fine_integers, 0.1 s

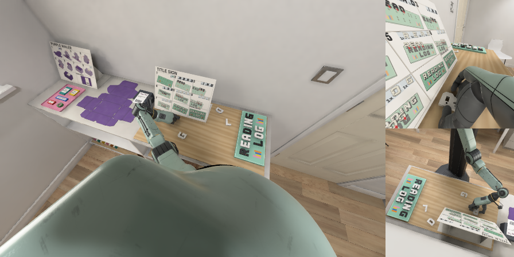R 418 537 18, 46 20 -87, 41 -91 1, 26, tips 22 25 129, 23 88 130, 8 52 89, -13 49 80. Base. Head 41 58. Camera 82 46 792, 40 34 -85, 65 -76 0
41808,53733,1816,-28735,-6188,-7712,2645,2241,2470,12907,2258,8801,13022,808,5250,8937,-1334,4871,7966,0,0,0,7081,10184

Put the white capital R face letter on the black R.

41789,53619,1295,-28687,-6224,-7627,2659,2244,2476,12908,2260,8804,13018,808,5287,8959,-1332,4871,7976,-8,-2,2,7078,10183
